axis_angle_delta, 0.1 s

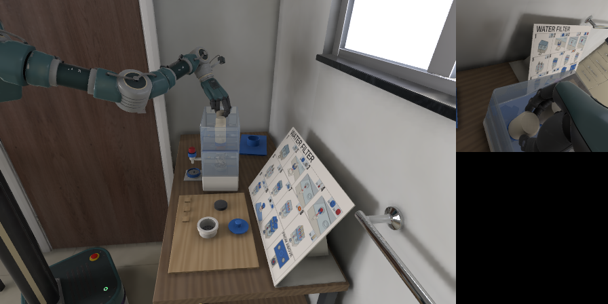R 709 -240 264, 14 11 -98, 6 -99 -11, 34, tips 14 22 124, 24 71 126, 6 71 125, -10 40 58, -21 40 53. Base. Camera 138 -1043 628, 53 70 -49, 80 -60 0

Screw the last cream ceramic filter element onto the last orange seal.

position: -0.1 0.0 0.0; rotation: -0.09 0.05 -0.99 5.0; gripper: 1.9; thumb: 0.1 0.4 0.0; index: 0.0 -0.2 0.0; middle: 0.0 -0.2 0.0; ring: 0.0 0.0 0.0; little: 0.0 0.0 -0.1
base: 0.0 0.0 0.0
